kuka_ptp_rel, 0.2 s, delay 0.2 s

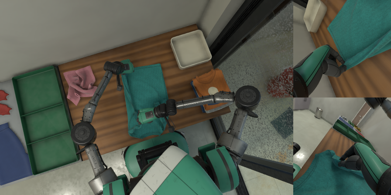R joints 105 48 -118 128 104 -16 -24, 331 35 67, -7 31 -95, 9 95 31, 0, tips 13 42 126, 16 56 127, 6 45 63, -10 43 56, -22 42 51. L joints 97 16 -100 57 103 -57 -60, 647 39 49, 27 28 -92, 2 96 29, 0, tips 15 -38 123, 16 -55 124, 7 -45 65, -10 -42 58, -22 -41 53. Torso joints 203. Base. Camera 282 23 1164, 16 -5 -99, -31 -95 0

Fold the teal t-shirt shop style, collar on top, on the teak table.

R: PTP_REL {A1 -0.68, A2 0.09, A3 0.50, A4 -0.23, A5 0.72, A6 -0.40, A7 -0.93}
L: PTP_REL {A1 0.11, A2 -0.25, A3 -0.33, A4 -0.01, A5 -0.43, A6 0.02, A7 0.34}
